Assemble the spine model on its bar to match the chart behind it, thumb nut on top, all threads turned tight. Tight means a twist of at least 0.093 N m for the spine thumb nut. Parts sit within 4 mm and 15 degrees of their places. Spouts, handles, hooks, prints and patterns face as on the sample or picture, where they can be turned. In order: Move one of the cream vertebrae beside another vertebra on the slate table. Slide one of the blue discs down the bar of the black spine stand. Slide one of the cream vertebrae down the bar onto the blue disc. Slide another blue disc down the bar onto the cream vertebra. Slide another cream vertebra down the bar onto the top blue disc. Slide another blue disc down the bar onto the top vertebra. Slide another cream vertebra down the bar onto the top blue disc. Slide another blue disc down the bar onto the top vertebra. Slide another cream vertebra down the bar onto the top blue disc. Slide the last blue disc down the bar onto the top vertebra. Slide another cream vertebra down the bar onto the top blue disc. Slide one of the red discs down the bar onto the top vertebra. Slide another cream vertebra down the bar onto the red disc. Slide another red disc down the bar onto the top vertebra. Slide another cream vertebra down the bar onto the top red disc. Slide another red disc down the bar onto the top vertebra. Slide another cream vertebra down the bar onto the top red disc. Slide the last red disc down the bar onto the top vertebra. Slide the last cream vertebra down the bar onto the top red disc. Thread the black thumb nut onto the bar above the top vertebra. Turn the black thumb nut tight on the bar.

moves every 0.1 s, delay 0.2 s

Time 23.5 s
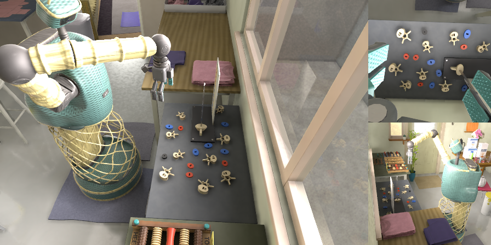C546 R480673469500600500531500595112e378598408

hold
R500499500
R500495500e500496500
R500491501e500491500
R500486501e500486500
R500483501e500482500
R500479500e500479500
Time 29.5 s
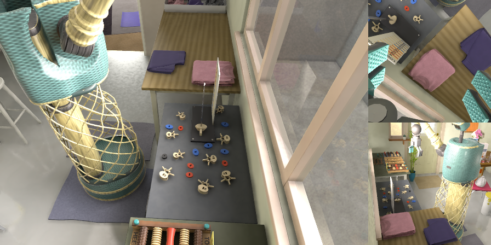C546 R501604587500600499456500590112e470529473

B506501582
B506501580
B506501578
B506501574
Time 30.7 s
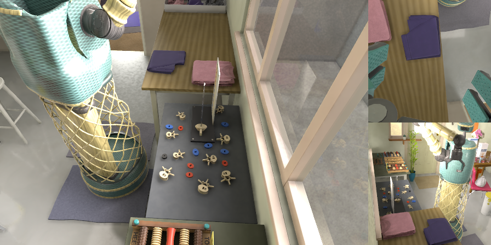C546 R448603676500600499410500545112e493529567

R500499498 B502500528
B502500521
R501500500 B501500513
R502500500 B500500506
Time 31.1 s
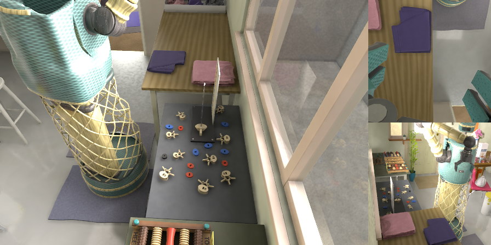C546 R435603686500600499406500535112e491529582

hold
hold
hold
hold
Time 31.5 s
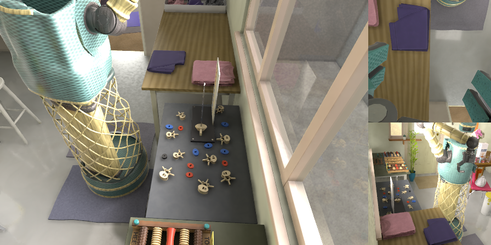C546 R432603689500600500405500532112e491529586

hold
R500502500
R501507499498499501500
R503513500496499502500e500501504
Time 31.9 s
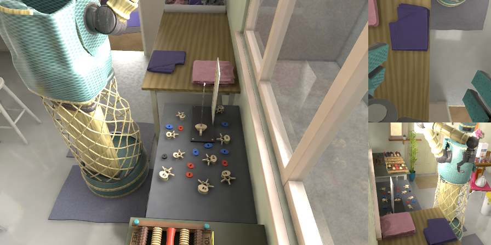C546 R432604689500600500405500532112e491529586

R505519501495499504500e498500505
R506525500494499505500e499502506
R507531498493498506500e500504509
R509536497493498507500e499504511
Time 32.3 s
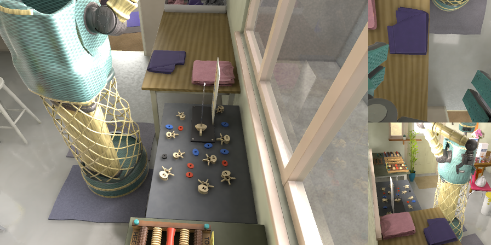C546 R434609689497600495405499531112e491529588

R511540496492499508500e499504512
R513545495491499509500e499506514
R515547494491500510500e499507516
R518550492492501511500e499507516
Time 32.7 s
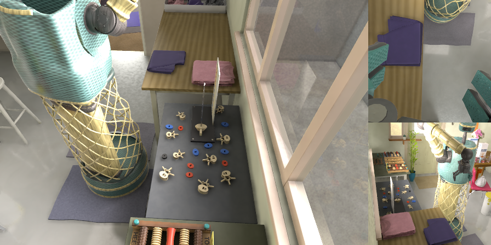C546 R438624687487598483405492530112e491531592

R520551490493502511500e499507517
R522553488494503511500e498508518
R525554487495504511500e498509518
R529554485496506510500e498510518
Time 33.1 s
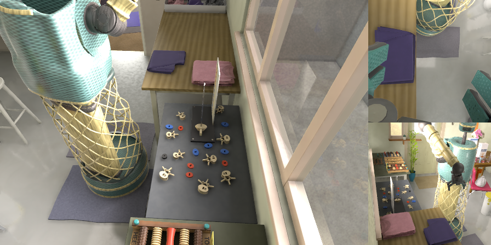C546 R445646684471591472407480532112e490535599

R532553483498507508500e498509518
R536552480499508506500e497509518
R540551477500509505500e496510519
R543549476502510503500e496510519
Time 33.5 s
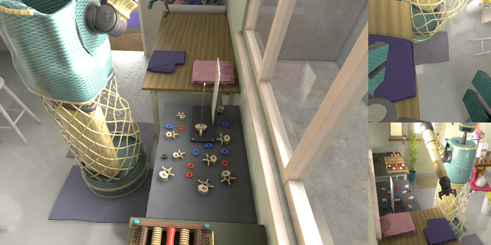C546 R457669678454583470415468541112e490539608

R547546474503510500500e496510518
R550543470503509497500e495510518
R553539467503509495500e495510517
R556535465503508493500e495510517
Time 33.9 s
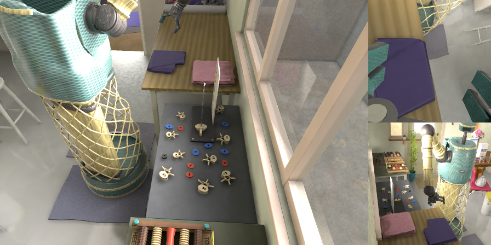C546 R473688669445581477423462552112e490544615

R558530463503507490500e494510517
R558524461503506489500e493509516
R556518460502506488500e494509515
R556513459501505487500e494508515
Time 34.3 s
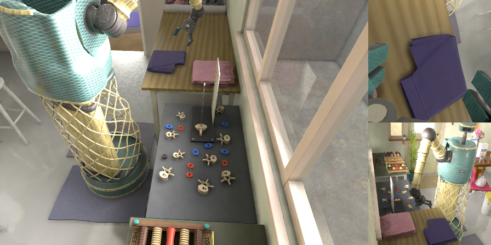C546 R497705655449585488428465560112e489550622

R554508459500503486500e494508514
R550504461500502486500e494508513
R546500463499502487500e494507512
R541496466498501488500e494507511
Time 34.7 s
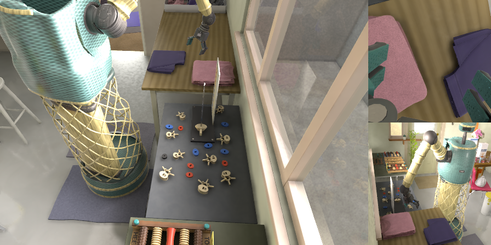C546 R525713635465594495428477565112e487554627

R536494470498500489500e494506510
R531493473498500490500e495505509
R525493478498500492500e496504508
R519493483498500493500e496503506
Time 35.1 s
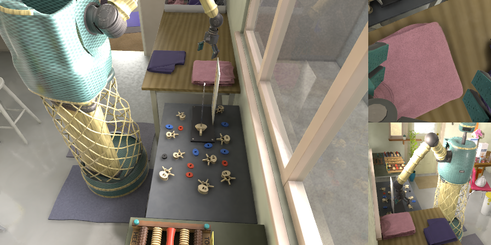C546 R542712621480598495426489567112e486557631

R513495488499500495500e497503505
R507497493499500497500
R503498497
hold
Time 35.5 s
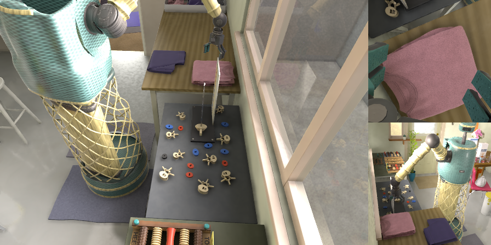C546 R553710612491599493426498567112e485558634

hold
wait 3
R498499500
hold
hold
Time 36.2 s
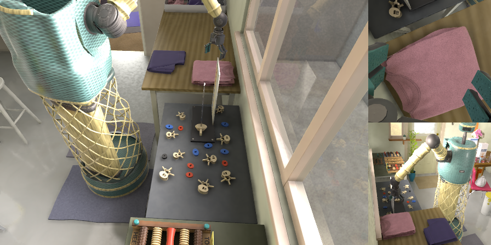C546 R554709611493599492426500567112e485558634

R511503495500500500460
R525508490500500500460
R535514482500500500460e528521490
R539517475500500501460e532525487
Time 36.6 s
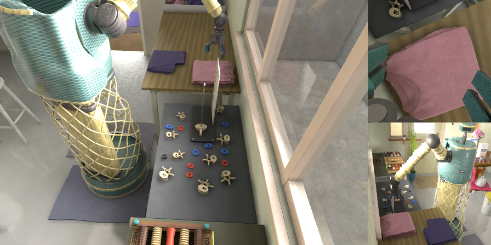C546 R556709610493599492426500567112e486559634

R534519468499500502483
R527520462498500502500
R518523459498500502500
R511527458498500502500e528526482
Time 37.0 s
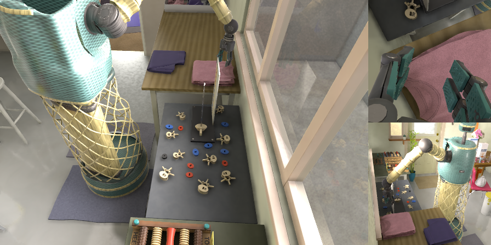C546 R570716602491599492426499567057e499569628

R505532460498500502500
R501536464497500503500
R498540470497500503500
R495543475498500502500e519535490
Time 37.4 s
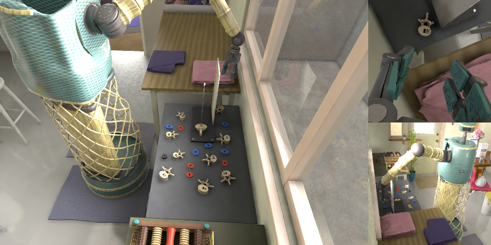C546 R577729582486598488426498567056e512581620

R495540483499500502500e515534493
R495536488498500502500
R496533493
R495532495499500501500
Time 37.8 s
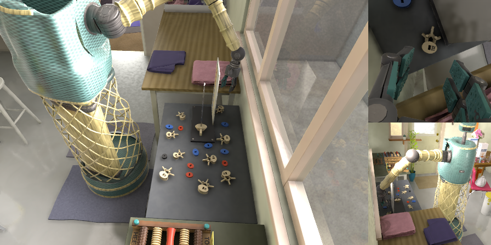C546 R576747572482597485426497567056e521596615

R495531495
R496530497e506526497
R497527499
R496522499
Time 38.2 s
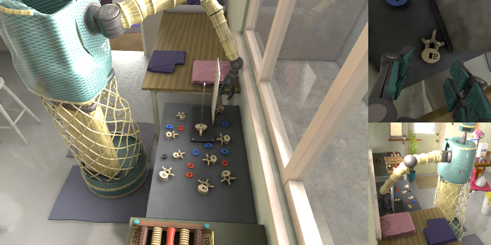C546 R574761569480596483426496567056e524608613

R498512499
hold
hold
hold
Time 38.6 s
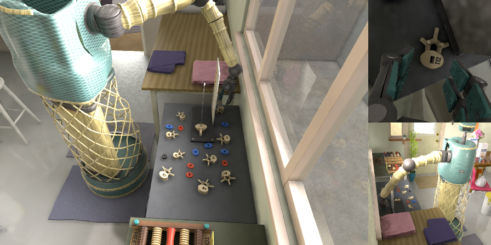C546 R574771568480596483426496567056e526616612

hold
hold
R496507500500500498500
R493516501499499497500
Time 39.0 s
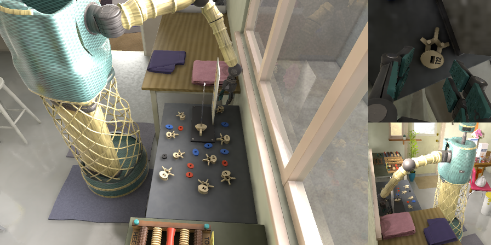C546 R574771568480597483426496567056e526616612

R492520500
R494520499500499499500
R495518497500500499500
R496515497e501514499
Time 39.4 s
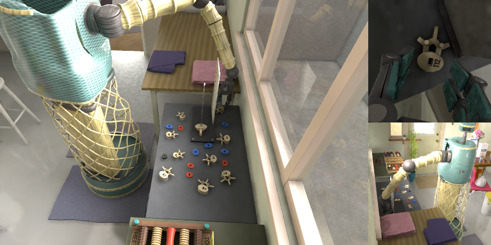C546 R571777568483597482426499567056e526619613

R497512497e501512499
R497510499500500500481e501508498
R498506499e501504498
R499502499e499503500
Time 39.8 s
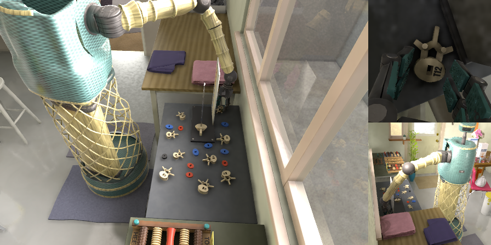C546 R570784567483597482426499567056e527625612

hold
hold
hold
R501487501
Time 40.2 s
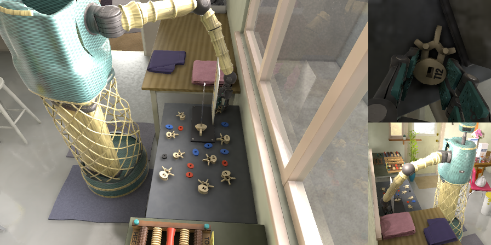C546 R570786567483597482426499567041e527627612

R502473502
R501464503
R500460503
R501459505e492470509
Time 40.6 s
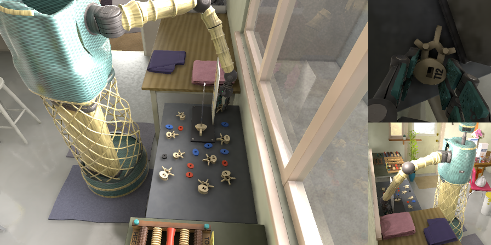C546 R570782567483597482426499567041e527622612

R501460507e490472511
R501461508e489474511
R500461509e489475510
R501461510e488475510
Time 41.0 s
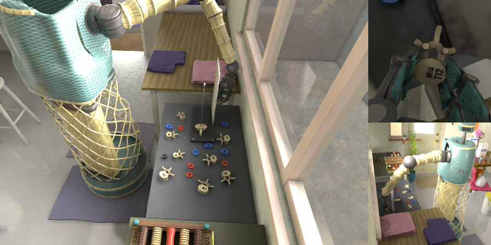C546 R571764569483597482426499567041e523607615

R501463512e487477511
R502465515e485478512
R502466519e483478514
R501466525e480480518
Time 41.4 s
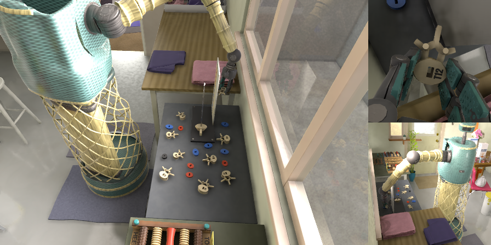C546 R572747574484597482426500567041e518595619

R499465534
R494467541
R487472544
R477480540e470484524
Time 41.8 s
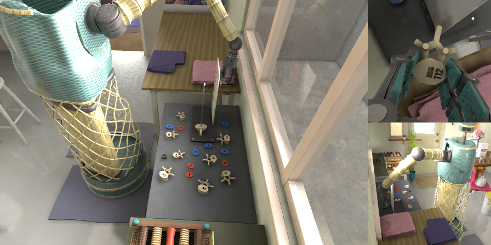C546 R573733584483597482426499567041e509585626

R468486532e470485522
R459492522e471482518
R451495513e473479513
R446498503e476478508
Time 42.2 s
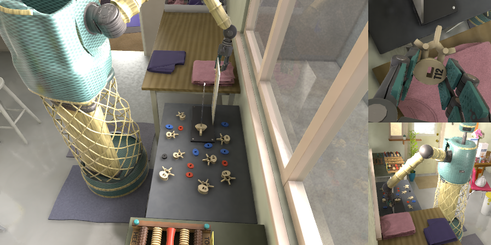C546 R563723601484597482425500567041e496578637

R445500496e481479503
R446503487500499500500e487481498
R448505481e494482493
R451507476e502486488
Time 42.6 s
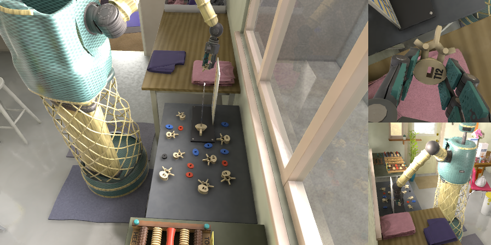C546 R541723604484597482426500567041e486569640

R453509473499499501500
R455511470
R457514469500499501500
R459518469
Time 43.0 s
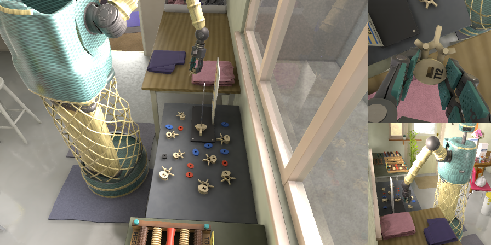C546 R520726594484597482424500566041e486562635

R461522469500499501500
R466526473
R471529477
R475534480499499500500
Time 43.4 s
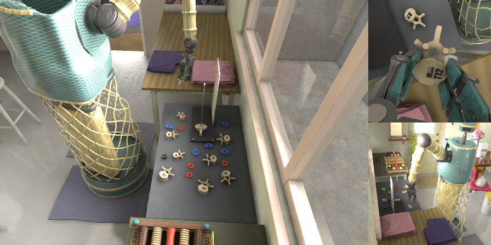C546 R502734581484597481423500564041e501561619

R478540482
R481546485
R485550488
R490551491501499500500
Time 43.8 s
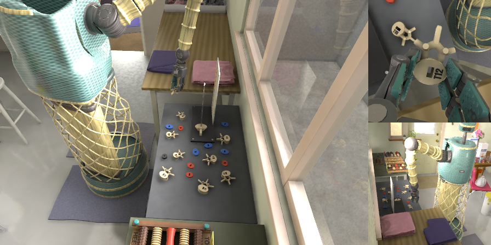C546 R491749572484597480422500563041e522576599

R493550495
R495543498
R497533499
R499520500
